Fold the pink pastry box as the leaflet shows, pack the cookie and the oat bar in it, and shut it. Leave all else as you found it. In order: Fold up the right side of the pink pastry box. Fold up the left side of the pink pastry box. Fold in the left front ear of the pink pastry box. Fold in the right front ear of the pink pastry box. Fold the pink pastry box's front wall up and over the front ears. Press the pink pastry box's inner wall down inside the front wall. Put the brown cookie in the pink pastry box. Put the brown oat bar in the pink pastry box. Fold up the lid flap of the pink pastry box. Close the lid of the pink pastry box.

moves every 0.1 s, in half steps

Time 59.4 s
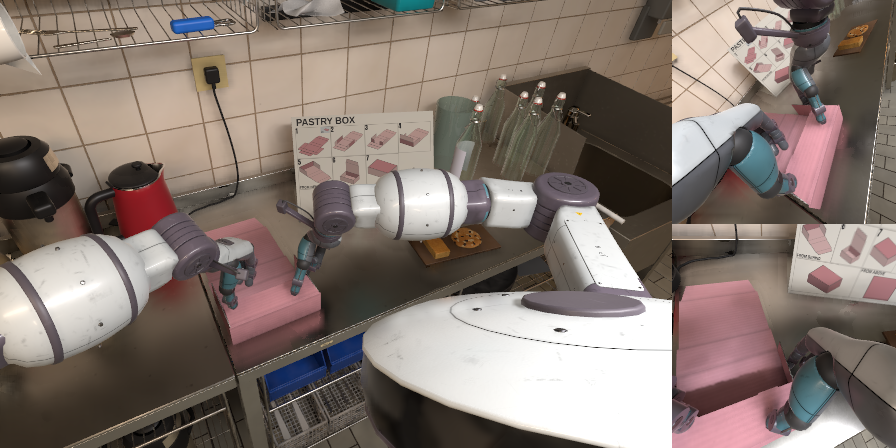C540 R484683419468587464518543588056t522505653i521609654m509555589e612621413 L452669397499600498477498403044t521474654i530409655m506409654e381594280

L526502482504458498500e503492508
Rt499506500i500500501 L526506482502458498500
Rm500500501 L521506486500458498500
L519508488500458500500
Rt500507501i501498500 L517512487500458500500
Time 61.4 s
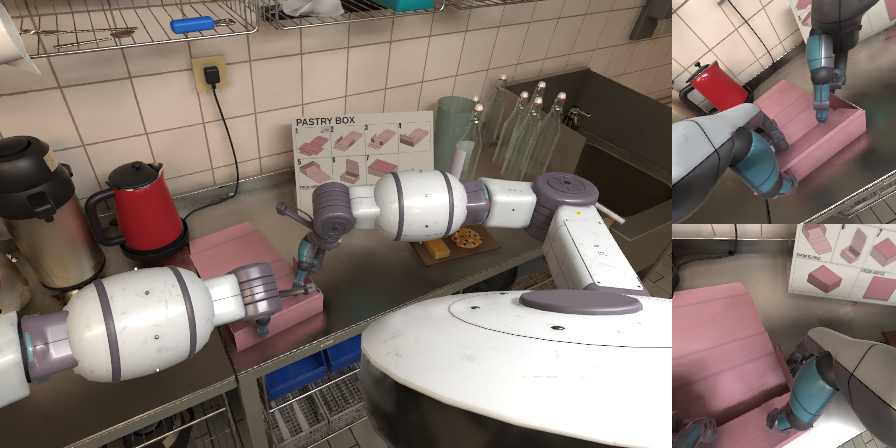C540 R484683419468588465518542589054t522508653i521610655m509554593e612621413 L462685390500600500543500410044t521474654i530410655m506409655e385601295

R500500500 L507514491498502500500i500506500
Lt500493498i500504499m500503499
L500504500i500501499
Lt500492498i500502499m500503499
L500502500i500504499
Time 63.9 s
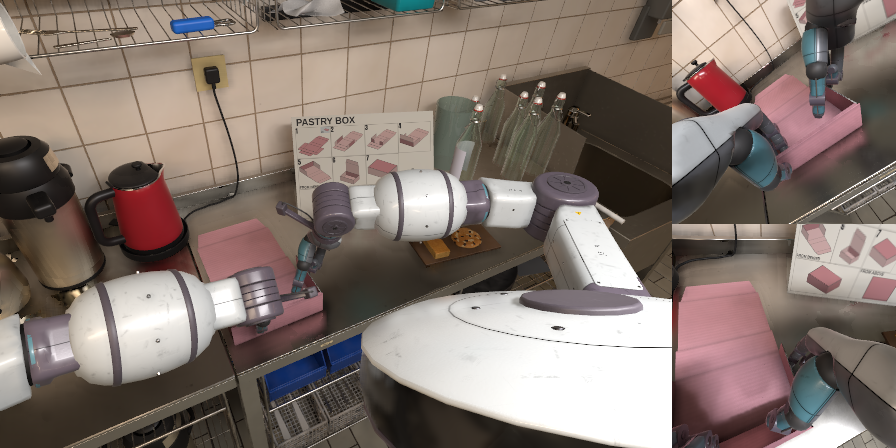C540 R484683420468588465519542589054t522507653i521610654m509554593e612621413 L462686389500600500542500409008t521454651i530426653m506426652e385602295

Lt504481494i500515495m500505499
Lt504480493i499516494m501506498
Lt504479493i499517494m501506498
Ri501496501 Lt504478492i499517494m500506498
Lt505477491i500517493m500507497
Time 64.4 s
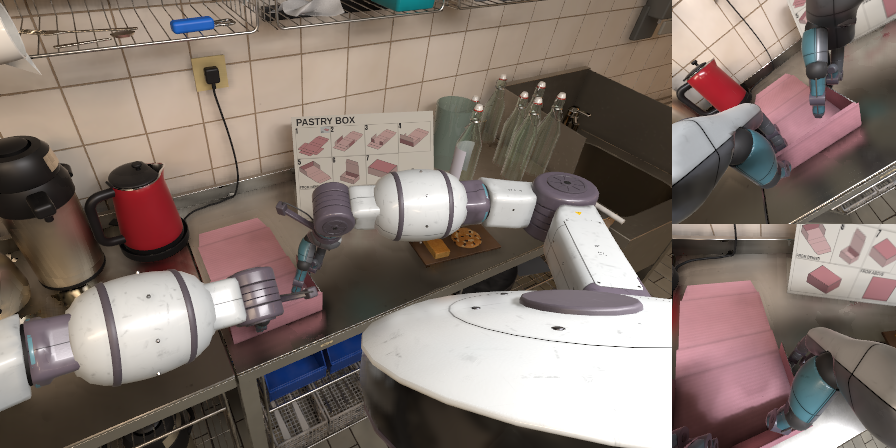C540 R484683420468588465519542589054t522507653i521610654m509554593e612621413 L462686389500600500542500409001t521451651i529429653m506429652e385602295

Ri501495501 Lt505478491i500517493m500507497
hold
Lt505476490i499518492
hold
Lt505474489i499519492m500508497
hold
Ri501495500
hold
L502504500t505476490i498518492
L502512500t505478491i498517493m501506496
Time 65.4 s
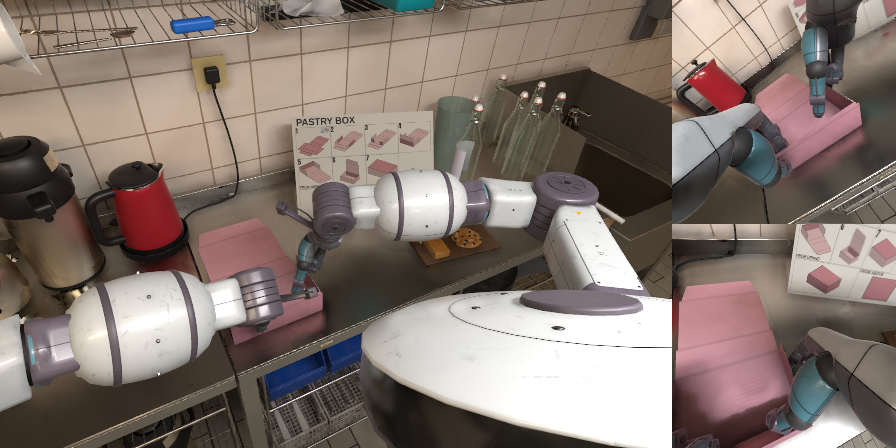C540 R484683420468588465519542589054t522507653i521609654m509554593e612621413 L462686389500600500542500409001t521451651i530430653m505431652e385602295

L502518500t505479492i498516494m501506497
L500522502i499515494
L500528502t505480492
Ri502495501 L500534502t503479492i500513495m500504499
L500538502
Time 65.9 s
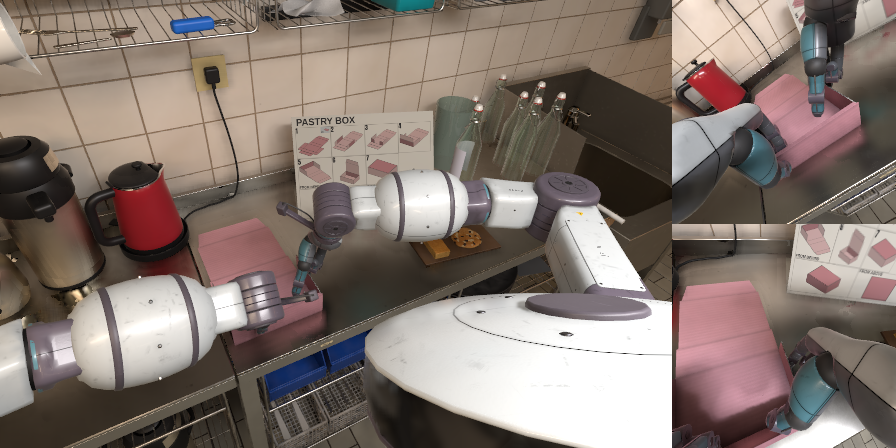C540 R485683419468588465519542589054t522507653i521610654m509554593e612621413 L462687389500600501542501409000t521452651i529431653m506431652e385604295

L498540500
L498540500
Ri501494500
Ri500494500
L498528500
hold
R498492502 L498526500t502486495i500509497m500502499
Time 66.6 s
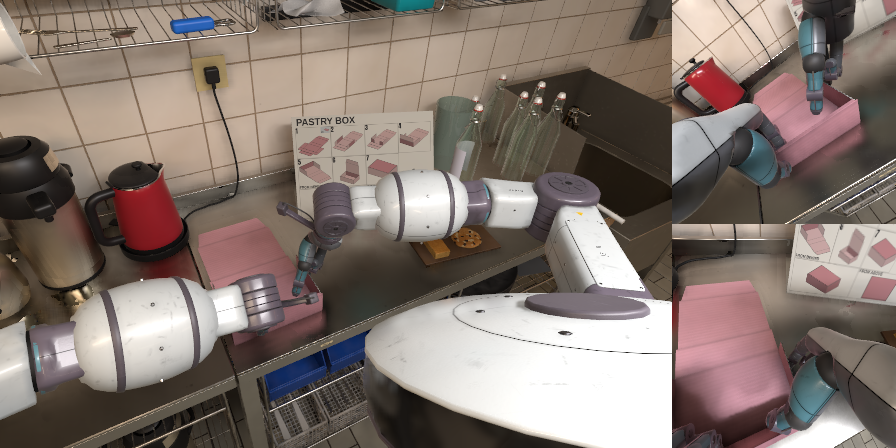C540 R485683419468588465519542589054t522507653i521609655m509554593e612621413 L463689389500600501542501409000t520451651i529430653m506431652e385605295

R506454501 L498518498t501496499i500503499m500501500
R514414501 L496508498t500501500i500499500m500499500
R520388502e520446498 L498504498
R520396500i500502500e518448498 L498500498i500499500m500499500
R514432501i500505500 L500496498t500500499m500499500e500492500
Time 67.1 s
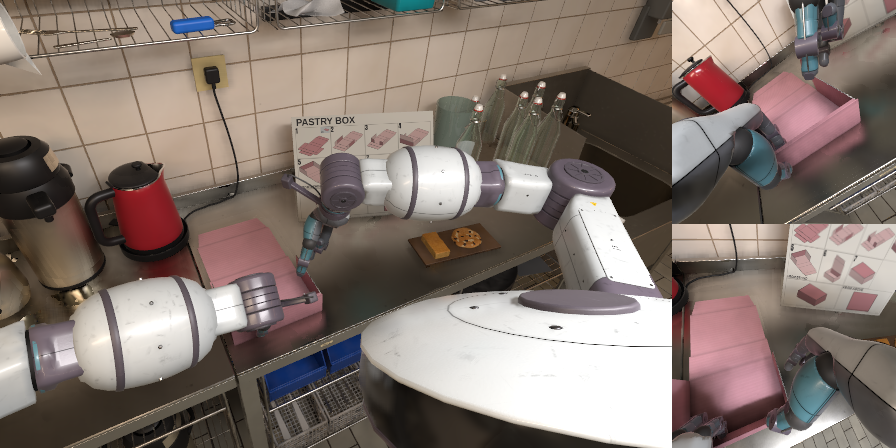C540 R488667419468588465518542589051t522507653i522604655m509554593e616612412 L462689389500600500542500409004t521454652i529429653m506430652e385605295

L500488498t500503500i500497500m500496500e502486500
L500468500t500510501i500491501m500491501e500474496
L498442500t500515502i500486501m500488502e497466488
Ri499501500 L496412496t501513502m500489502e496456480
L493396483t501508501m500493501e491448465
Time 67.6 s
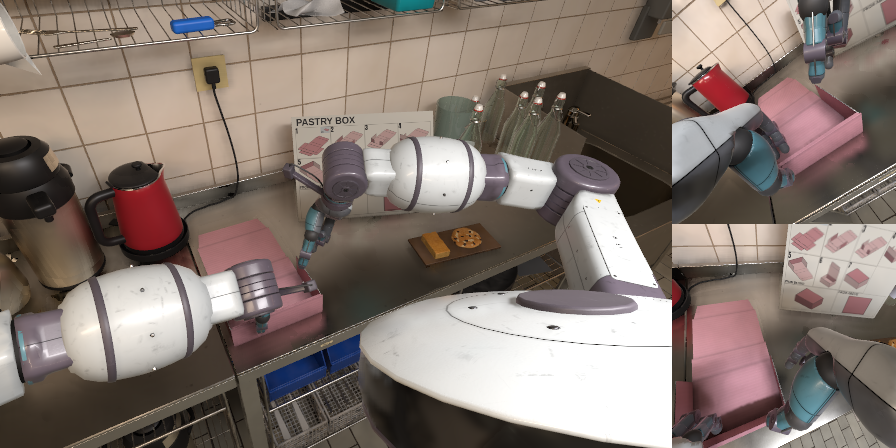C540 R489661420468588464518543589054t522507653i522609655m509554593e616611412 L462679388500600500542500409031t521468653i529415654m506417654e384599293

L476406454e482452434
Re500500500 L460434426e472470405
L459456424e471488401
R498502498 L467474439e481498424
L483486468e492494459
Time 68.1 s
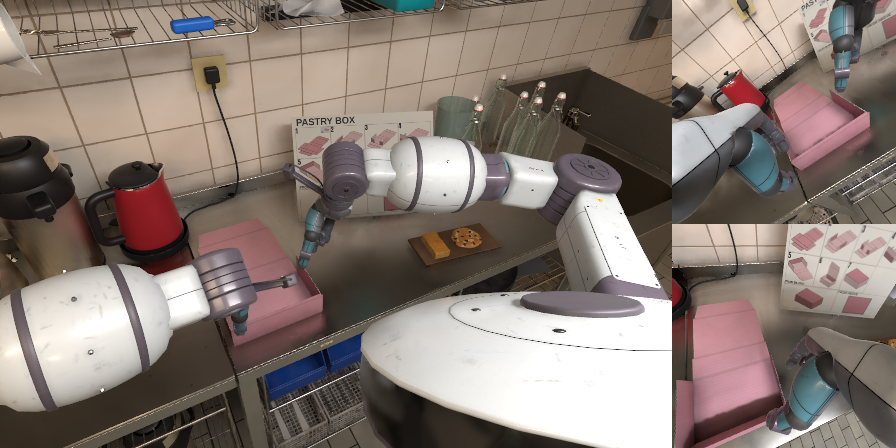C540 R489661419468588465518542589054t522507653i521609655m509554593e616610412 L454662374500600501542500409037t521471653i529413654m506414654e379592273

hold
hold
hold
hold
hold
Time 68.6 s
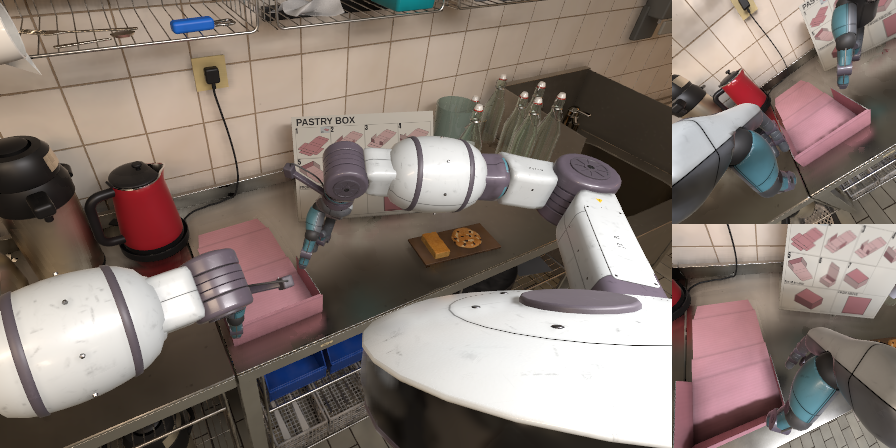C540 R489661420468588465518542589054t522507653i521609655m509554593e616611412 L454661373500600500542500409037t521471653i529413654m506413654e379591272

R500500498
R502500496 L500498498
R502498496 L500498498
hold
hold
